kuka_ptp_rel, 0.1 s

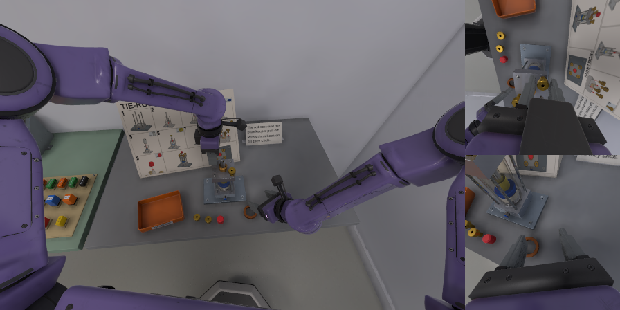R joints 119 15 24 128 -17 43 125, 434 -59 55, 52 45 -73, 66 -76 0, 65. L joints 135 11 32 97 -22 -61 153, 510 109 179, 0 0 -100, 100 7 0, 30. Torso joints 825. Base. Head 6 51. Camera 125 7 684, 62 6 -78, 10 -99 0

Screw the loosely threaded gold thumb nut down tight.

R: PTP_REL {A1 0.02, A2 0.03, A3 -0.01, A4 0.08, A5 -0.05, A6 0.08, A7 -0.02}
L: PTP_REL {A1 0.17, A2 -0.10, A3 -0.06, A4 0.23, A5 -0.12, A6 0.20, A7 0.15}
L: GRIP(0.0)
